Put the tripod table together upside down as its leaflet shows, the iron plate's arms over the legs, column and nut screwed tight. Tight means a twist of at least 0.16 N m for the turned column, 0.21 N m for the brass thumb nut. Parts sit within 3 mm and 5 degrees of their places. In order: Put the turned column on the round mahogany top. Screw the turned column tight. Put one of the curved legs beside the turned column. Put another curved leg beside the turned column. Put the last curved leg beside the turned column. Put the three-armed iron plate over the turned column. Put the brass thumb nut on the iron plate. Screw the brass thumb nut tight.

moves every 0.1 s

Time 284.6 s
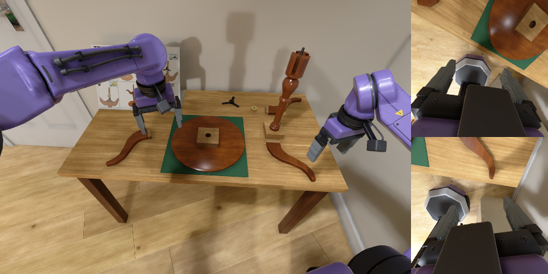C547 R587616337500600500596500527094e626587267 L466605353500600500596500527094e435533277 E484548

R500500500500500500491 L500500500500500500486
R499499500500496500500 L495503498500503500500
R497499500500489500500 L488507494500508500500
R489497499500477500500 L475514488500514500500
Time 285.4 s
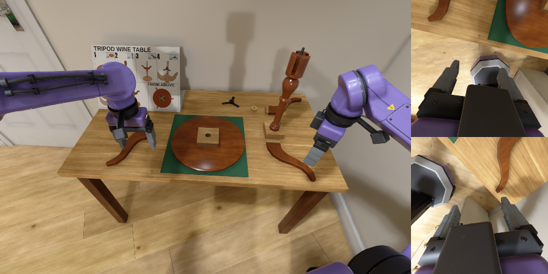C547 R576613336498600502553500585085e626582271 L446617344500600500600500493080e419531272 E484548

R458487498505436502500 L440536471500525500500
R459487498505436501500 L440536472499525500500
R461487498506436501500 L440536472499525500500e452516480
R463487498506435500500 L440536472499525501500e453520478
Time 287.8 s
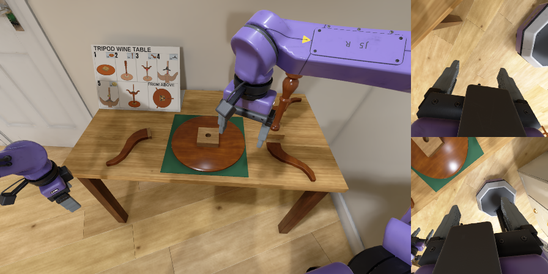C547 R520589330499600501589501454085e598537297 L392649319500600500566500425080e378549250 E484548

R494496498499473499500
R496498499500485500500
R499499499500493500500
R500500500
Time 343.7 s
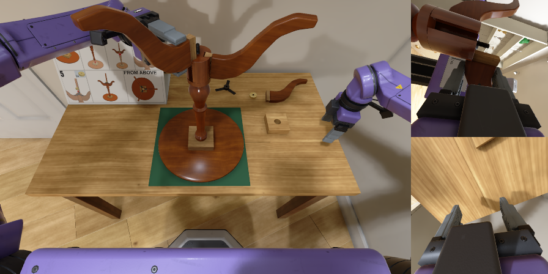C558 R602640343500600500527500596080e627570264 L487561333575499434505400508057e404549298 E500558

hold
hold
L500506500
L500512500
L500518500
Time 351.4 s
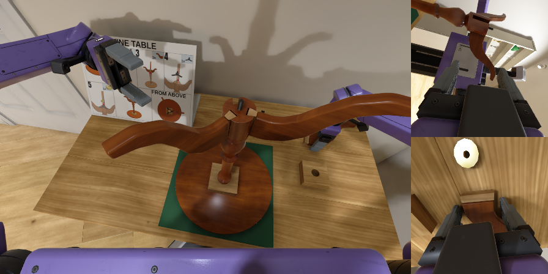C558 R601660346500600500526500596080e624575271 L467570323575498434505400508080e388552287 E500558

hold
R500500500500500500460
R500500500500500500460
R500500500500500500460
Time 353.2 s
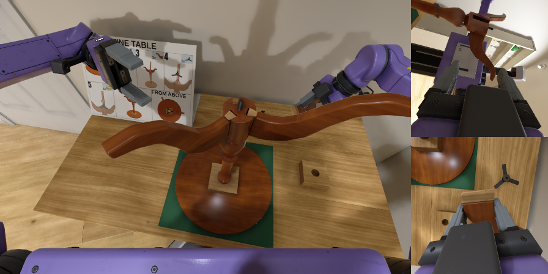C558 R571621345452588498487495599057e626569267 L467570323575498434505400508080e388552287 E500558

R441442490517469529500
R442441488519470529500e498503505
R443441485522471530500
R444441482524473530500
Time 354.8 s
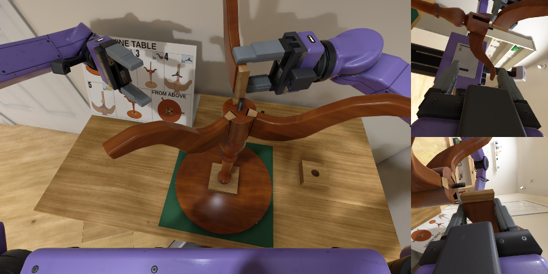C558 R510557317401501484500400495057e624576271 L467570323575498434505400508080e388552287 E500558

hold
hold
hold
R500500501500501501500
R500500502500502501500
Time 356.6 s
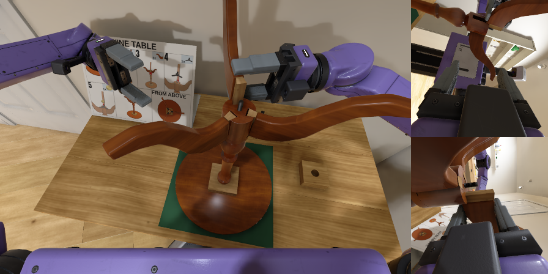C558 R510562317401500486501400492057e625578269 L467570323575498434505400508080e388552287 E500558

R500518500500500501500
R500521500
R500521500
R500519499
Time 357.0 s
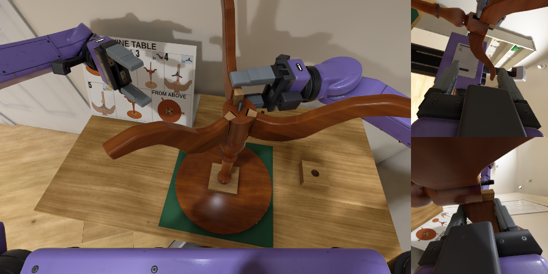C558 R510569317401499485502400493057e625580268 L467570323575498434505400508080e388552287 E500558

R500515500
R500511500
hold
hold
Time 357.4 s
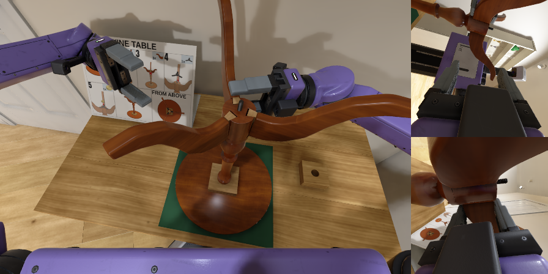C558 R510574317401499485502400493057e625581268 L467570323575498434505400508080e388552287 E500558

hold
R500500500500500500523
hold
hold
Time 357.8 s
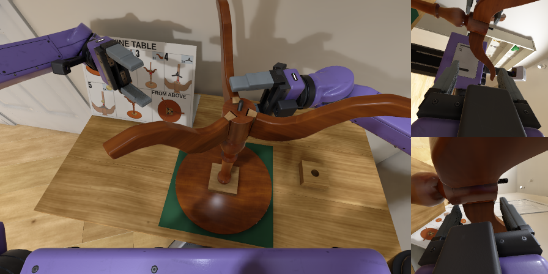C558 R510574317401499485502400493080e625581268 L467570323575498434505400508080e388552287 E500558

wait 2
R504500500
R509500501
R518500503
R525501504500500499500
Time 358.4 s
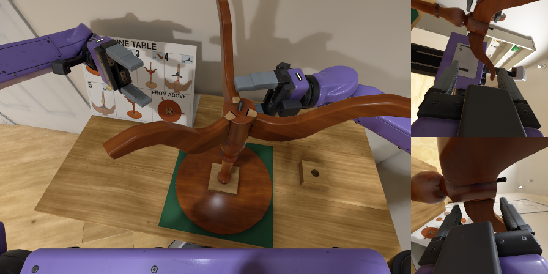C558 R513574317401499486502400493080e626581266 L467570323575498434505400508080e388552287 E500558

R528507508502500495500
R527515513505499489469
R526529523509498481500
R526543533513497474500
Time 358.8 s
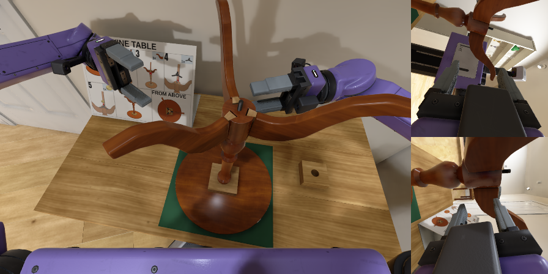C558 R523579322402512485490401487049e627578264 L467570323575498434505400508080e388552287 E500558

R526554540515496468500
R526560544516495464500
R527562545516495461500
R527562546516495460500
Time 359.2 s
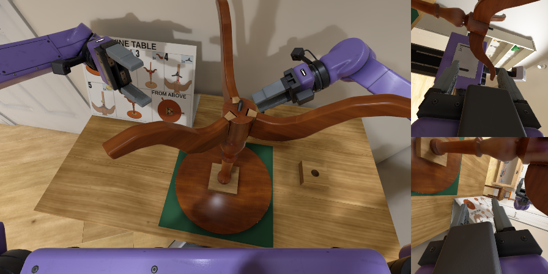C558 R533600337417554486453418467049e622576274 L467570323575498434505400508080e388552287 E500558

R529561547515495459500
R530559548514495458500
R531558548512494458500
R530556547510494459500e462492538
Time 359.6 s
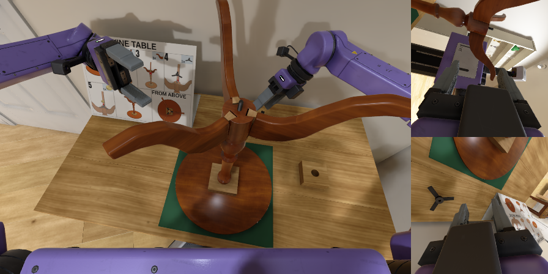C558 R544622354455589493423458452049e613572287 L467570323575498434505400508080e388552287 E500558

R528553543508494463500
R524549538507495468500
R517541527505496477500
R509531517503497486500
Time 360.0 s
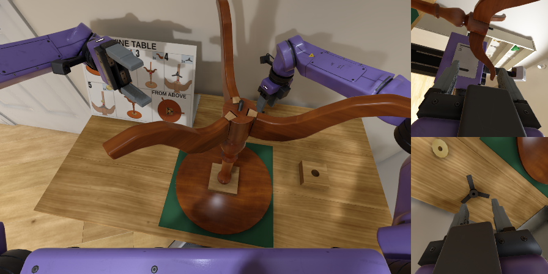C558 R553640368494600499417494445049e599572298 L467570323575498434505400508080e388552287 E500558

R504521508502498494500
R501512503
R500506500
hold
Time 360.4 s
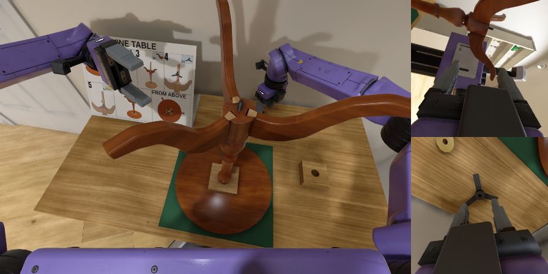C558 R554646371499600500417500444049e596573300 L467570323575498434505400508080e388552287 E500558

R499501500
hold
hold
R500505499
R500511499500499499500
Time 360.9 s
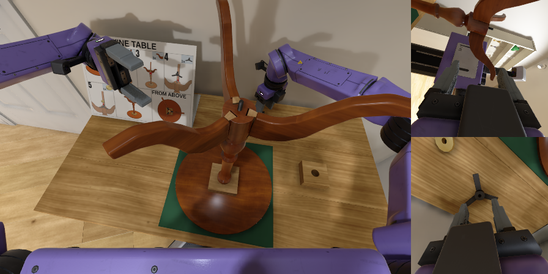C558 R554646371499600500418500443049e596574300 L467570323575498434505400508080e388552287 E500558

R500521498
R500527499
R500528499
R500523499
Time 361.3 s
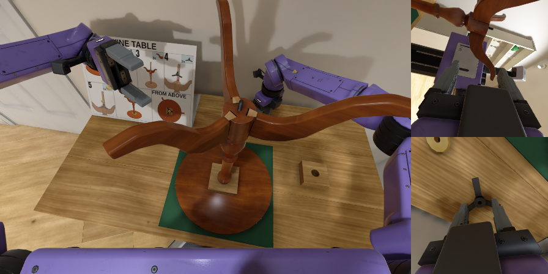C558 R554655370500600500418500443049e595578300 L467570323575498434505400508080e388552287 E500558

R499516499
R500509500
hold
R500502500
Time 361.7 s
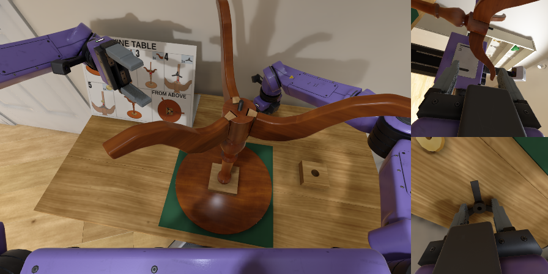C558 R554660370500600500418500443049e594580301 L467570323575498434505400508080e388552287 E500558

hold
R500500500
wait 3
R500500500500500500460
R500500500500500500460
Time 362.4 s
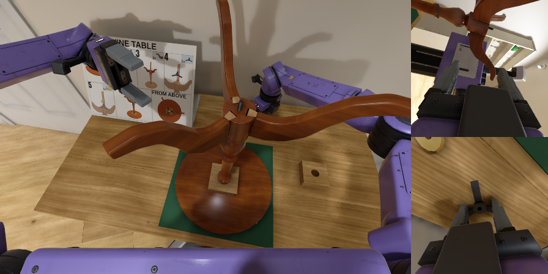C558 R554660370500600500418500443040e594580301 L467570323575498434505400508080e388552287 E500558

R500500500500500500460
hold
R500497500
R500492499
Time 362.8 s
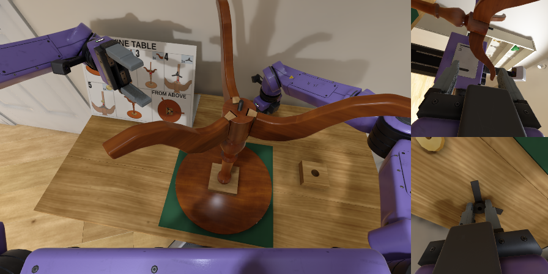C558 R554659370500600500418500443024e594580301 L467570323575498434505400508080e388552287 E500558

R500483499500498500500
R499473499500495500500
R498462495500487500500
R496452486499476500500
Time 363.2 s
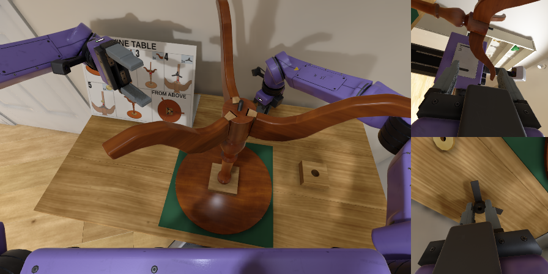C558 R553649369500600501424501434024e596575300 L467570323575498434505400508080e388552287 E500558

R494444479500466502500
R492437473502459505500
R490432471505456509500
R489429469507456512500e531478471
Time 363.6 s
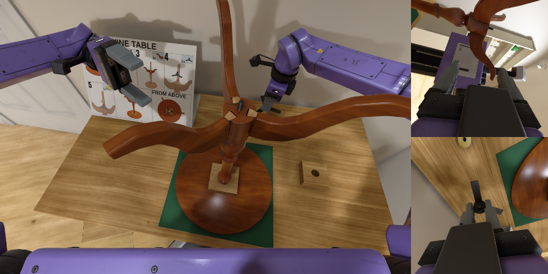C558 R550626359492600504466501406024e605564293 L467570323575498434505400508080e388552287 E500558

R488429469508456513500e528484471
R488429469510457512500
R486430469512457511500
R485430469513458510500
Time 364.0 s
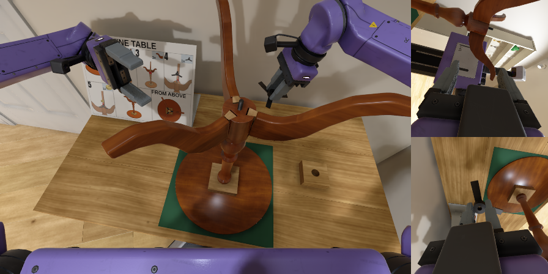C558 R546603350476597508512511401024e615558283 L467569323575498434505400508080e388552287 E500558

R482431467514458507500
R480432466514459505500
R478435463514459501500
R475438461514459497500
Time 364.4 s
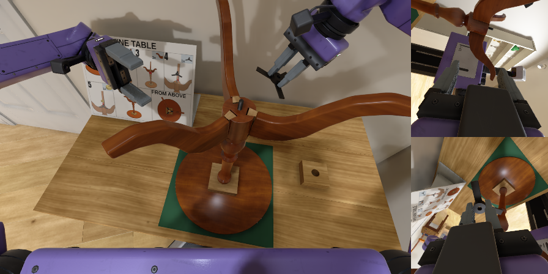C558 R538575336465593510563531429024e617551277 L467569323575498434505400508080e388552287 E500558

R471443458513459493500
R467449455511460489500
R463458453508461485500
R460468452505462482500e460460513
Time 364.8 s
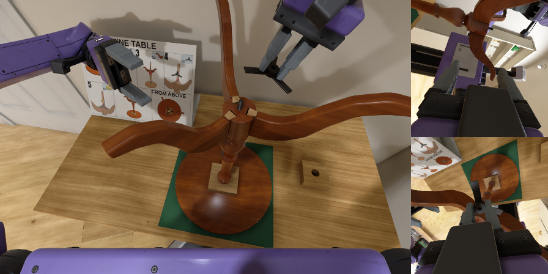C558 R526558319475597507593526473024e610539278 L467569323575498434505400508080e388552287 E500558

R462481456502465481500
R467493463500470483500
R476502473498477486500
R485508482498483490500
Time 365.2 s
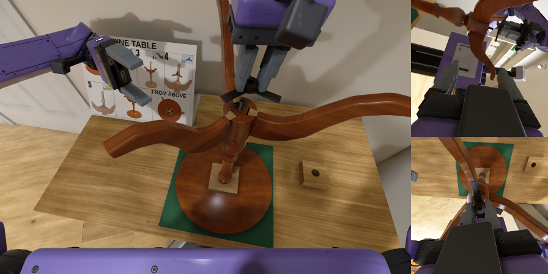C558 R515555307495600501600505508024e596527282 L467570323575498434505400508080e388552287 E500558

R492509490498489493500
R496507496499493496500
R499504499
hold
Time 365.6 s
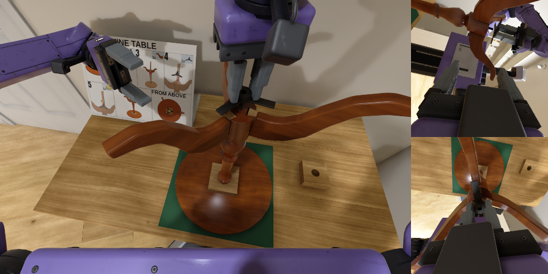C558 R514558305500600500599500516024e592525283 L467570323575498434505400508080e388552287 E500558

hold
R500500499
hold
hold
R500500500500499500500
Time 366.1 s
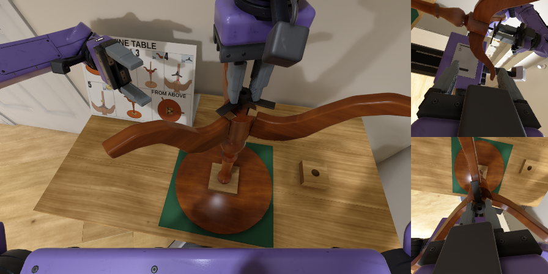C558 R514558305500600500599500516024e592526283 L467570323575498434505400508080e388552287 E500558

R500500501
R500502501
R500504500
R500506500
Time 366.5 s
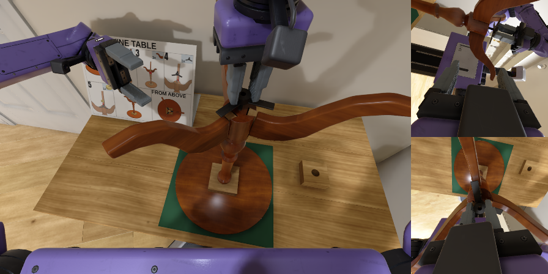C558 R514559305500600500599500517024e592526283 L467570323575498434505400508080e388552287 E500558

R500506500
R500507500
R500509500
R500510499
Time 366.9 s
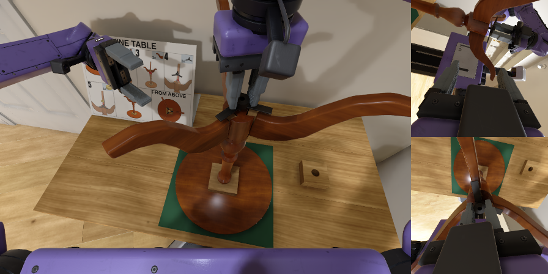C558 R514562305500600500599500517024e592527284 L467570323575498434505400508080e388552287 E500558

R500510500
R500508500
R500506500
hold
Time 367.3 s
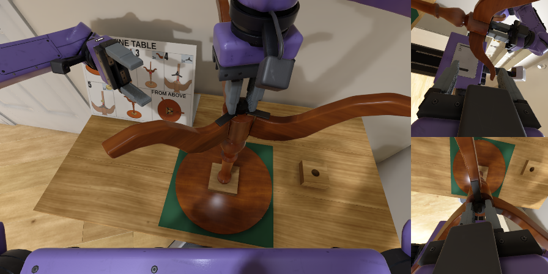C558 R514565305500600500599500517024e593529285 L467570323575498434505400508080e388552287 E500558

R500501500
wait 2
R500501500500500500525
hold
R500501500
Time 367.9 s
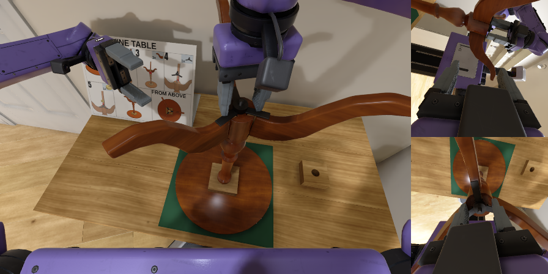C558 R514565305500600500599500517049e593529285 L467570323575498434505400508080e388552287 E500558

hold
R500498499
R500493499
R500486500500500501500
R500479501500500502500
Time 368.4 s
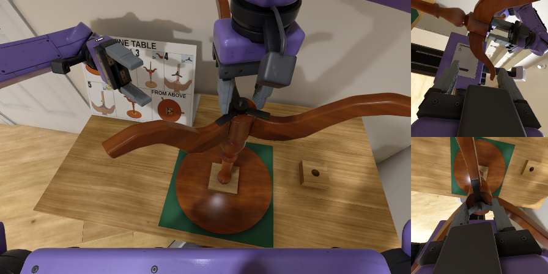C558 R513563305499600500599501517049e593528285 L467570323575498434505400508080e388552287 E500558

R502477504500501506500
R507479510499503511500
R515489521497507518503
R524502532495512523500
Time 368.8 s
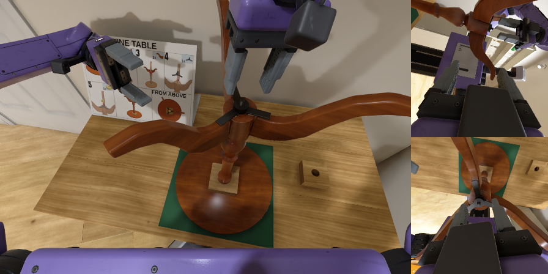C558 R516556309487599499598513513051e598530283 L467570323575498434505400508080e388552287 E500558

R532516540494516524500
R536528542493517522500
R538537540493517517500
R538544537493517510500
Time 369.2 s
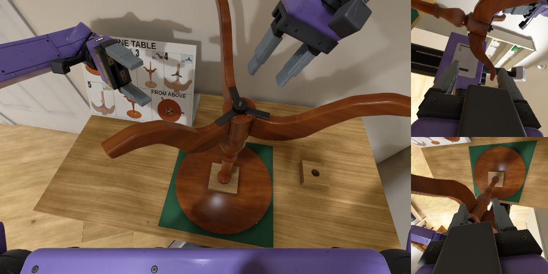C558 R526562321461592497592539494052e613547280 L467570323575498434505400508080e387552287 E500558

R538549534493516503500
R538553532494515497500
R538556529494514491500
R538558526495514486500
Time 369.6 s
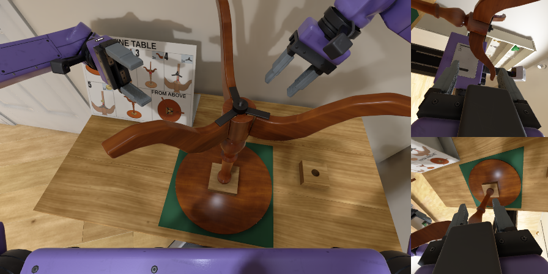C558 R542583335459591497587539470052e619555276 L467570323575498434505400508080e388552287 E500558

R538560523496514483500
R539561522498514480500
R540562520499515478500
R539562518499516478500e495510510
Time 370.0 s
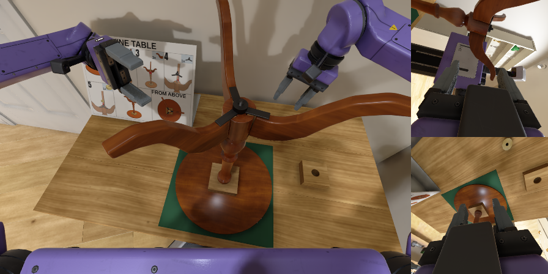C558 R557606343480598498587517453052e618558278 L467570323575498434505400508080e388552287 E500558

R538562517500517481500e497513508
R538562516500519486500e499518506
R536560514501521491500
R533557512501522495500
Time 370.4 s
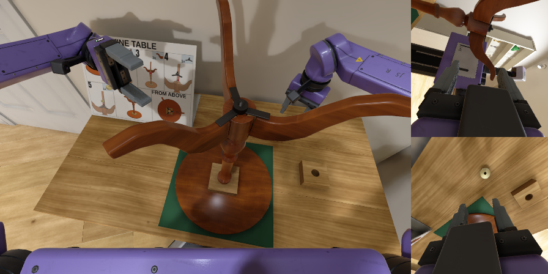C558 R571629349498600499575501434052e618564280 L467570323575498434505400508080e388552287 E500558

R526548510501520498500
R518537507501516499500
R510525504501511500500
R504515502501506500500
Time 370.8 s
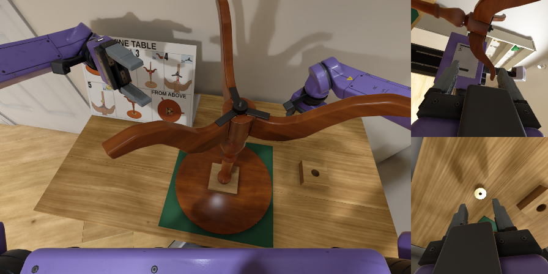C558 R578644352500600500559500419052e618570281 L467570323575498434505400508080e388552287 E500558

R501507501
R500503500500501500500
hold
R499500500
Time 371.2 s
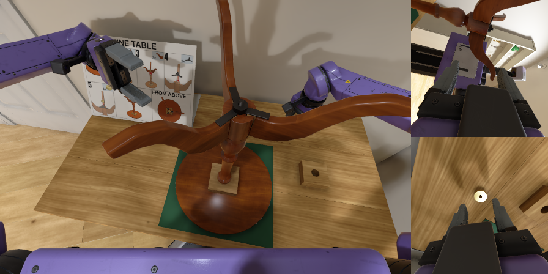C558 R579646352500600500557500418052e618571281 L467570323575498434505400508080e388552287 E500558

hold
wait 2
R501504500
R502510500
R502520499
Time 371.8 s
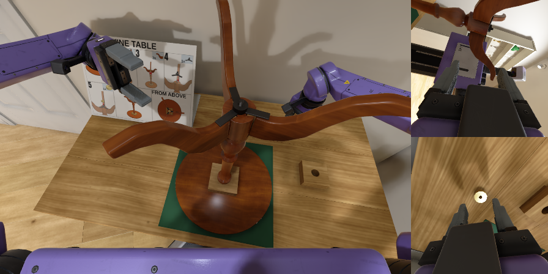C558 R579648352500600500557500418052e618571281 L467570323575498434505400508080e388552287 E500558

R502527499
R502528499
R501523500
R501516500
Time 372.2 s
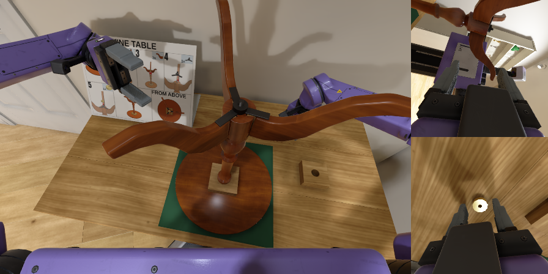C558 R579657352500600500557500418052e617574282 L467570323575498434505400508080e388552287 E500558

R500510499
hold
hold
hold
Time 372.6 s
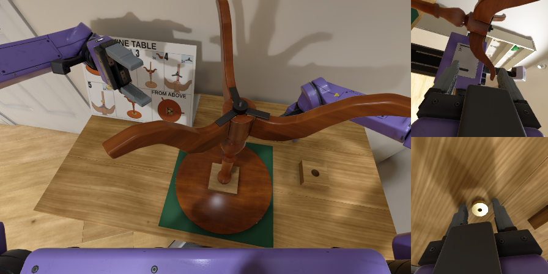C558 R579660352500600500557500418052e616575283 L467570323575498434505400508080e388552287 E500558

R500500500500500500460
R500500500500500500460
R500500500500500500466
hold
R500499500
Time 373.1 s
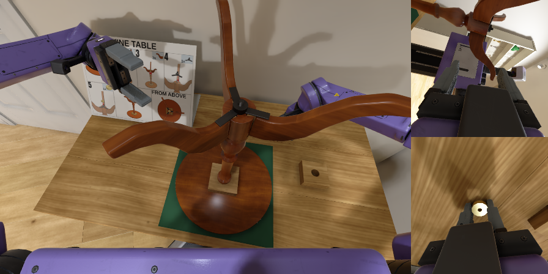C558 R579660352500600500557500418031e616575283 L467570323575498434505400508080e388552287 E500558

R500495500
R500489500
R499478500
R497467499
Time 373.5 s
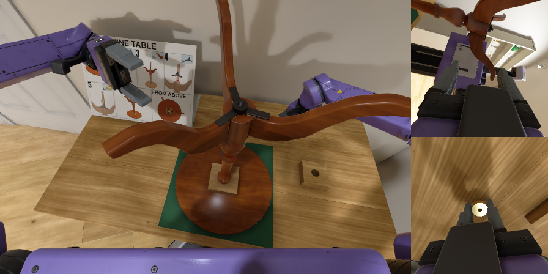C558 R579655352500600500557500418031e617574282 L467570323575498434505400508080e388552287 E500558

R492456495500499500500e505487494
R486448492500498500500
R478440489501496503500
R473434488502493507500
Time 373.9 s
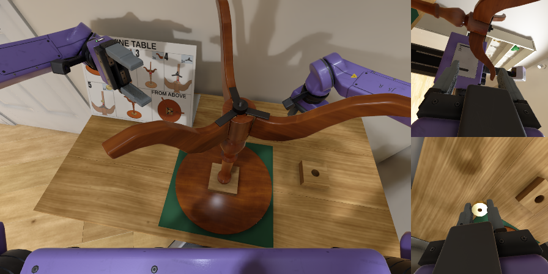C558 R575638350499600501559501419031e619568279 L467570323575498434505400508080e388552287 E500558

R469431487503491511500
R468430487503490514500
R466430487504489515500
R465430487504488515500
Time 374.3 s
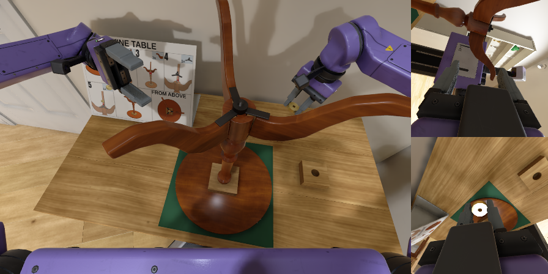C558 R562610344481598505568517428031e622562274 L467570323575498434505400508080e388552287 E500558

R464431486505487514500e500491497
R463432484505487513500e498491500
R462435481505487510500e495487503
R460437477505488506500
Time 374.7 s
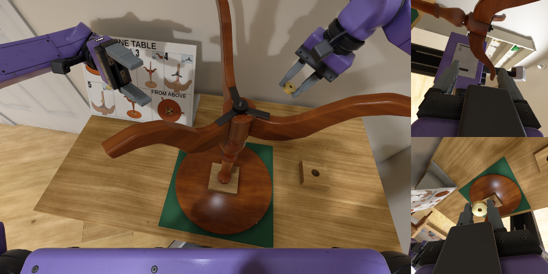C558 R548585338466594508575532442031e621557274 L467570323575498434505400508080e388552287 E500558

R458442472504489501500
R456447467502490496500
R455455462500491491500
R455461458499493488500
